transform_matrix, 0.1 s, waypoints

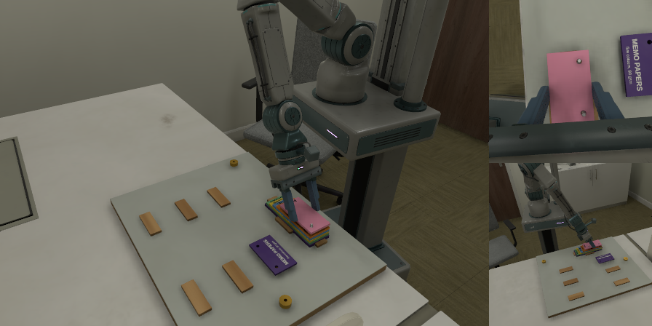R 361 310 71, -7 44 -90, 99 15 -1, 57. Base. Camera 754 865 645, -33 -77 -55, -92 40 0
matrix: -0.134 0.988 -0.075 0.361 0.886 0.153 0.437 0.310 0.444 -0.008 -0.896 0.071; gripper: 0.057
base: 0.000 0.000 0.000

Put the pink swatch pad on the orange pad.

matrix: -0.139 0.988 -0.065 0.360 0.884 0.153 0.441 0.309 0.446 0.004 -0.895 0.067; gripper: 0.050
base: 0.000 0.000 -0.001
